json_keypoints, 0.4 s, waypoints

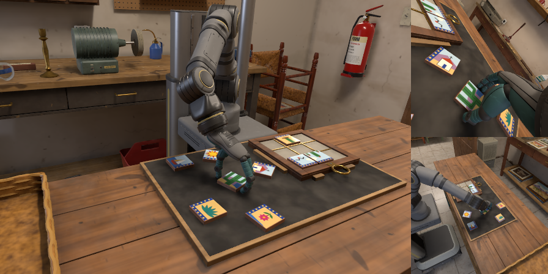R 481 -238 25, 0 0 -100, 94 34 0, 60, tips 13 3 105, 18 76 105, 3 75 105. Base. Camera 927 -573 372, -79 46 -41, 49 87 5
{"arm": {"points": [480.7, -238.1, 145.0, 443.1, -251.6, 25.0, 518.3, -224.5, 25.0], "thumb": [12.7, 3.1, 104.6], "index": [18.1, 76.1, 105.2], "middle": [3.3, 75.4, 104.9]}, "base": [0.0, 0.0, 0.000]}

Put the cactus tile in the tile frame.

{"arm": {"points": [479.8, -236.8, 143.8, 454.0, -245.8, 23.8, 505.6, -227.7, 23.8], "thumb": [12.7, 10.2, 104.6], "index": [18.1, 67.5, 105.2], "middle": [3.4, 69.0, 105.0]}, "base": [0.2, 0.1, 0.000]}
